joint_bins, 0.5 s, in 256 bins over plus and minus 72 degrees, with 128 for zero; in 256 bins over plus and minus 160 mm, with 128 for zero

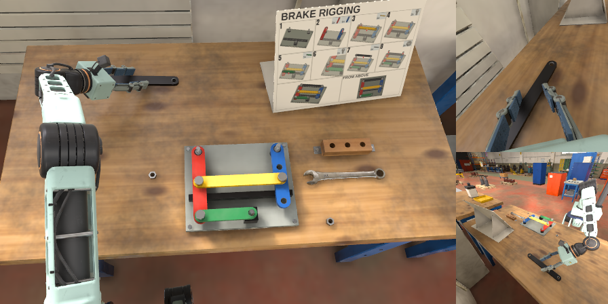R joints 10 68 27 65 -91 61 -65, 767 -141 876, 39 -66 -65, -86 -50 0, 54. Torso joints 363. Base. Camera 76 -222 1812, 38 -14 -91, -23 -97 5

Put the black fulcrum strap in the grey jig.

129 127 127 131 126 126 129 82 128 128 128 128
